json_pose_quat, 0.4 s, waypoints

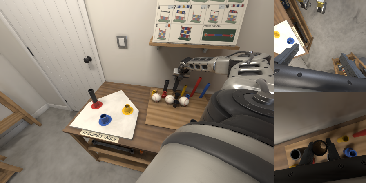R 346 -750 171, 25 -44 -86, -87 -49 0, 32. L 292 177 570, 0 0 -100, 0 100 0, 110. Base. Head -43 40. Camera 102 -58 586, 56 -52 -64, -68 -73 0
{"right": {"position": [0.346, -0.750, 0.171], "rotation": [0.131, 0.833, -0.489, 0.225], "gripper": 0.032}, "left": {"position": [0.292, 0.177, 0.570], "rotation": [0.000, 0.001, -1.000, 0.000], "gripper": 0.110}, "base": [0.000, 0.000, 0.000], "head": [-0.751, 0.699]}

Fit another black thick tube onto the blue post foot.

{"right": {"position": [0.367, -0.598, 0.212], "rotation": [0.101, 0.890, -0.374, 0.240], "gripper": 0.000}, "head": [-0.749, 0.699]}
